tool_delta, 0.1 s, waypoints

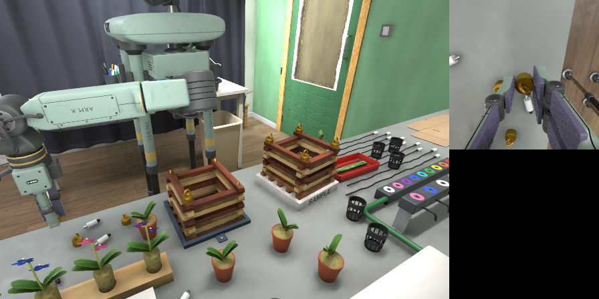R -405 399 444, 0 100 0, -51 0 86, 22. Base. Camera 471, -1 46 89, 100 1 0

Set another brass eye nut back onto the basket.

R375445421500499373494 B500500500
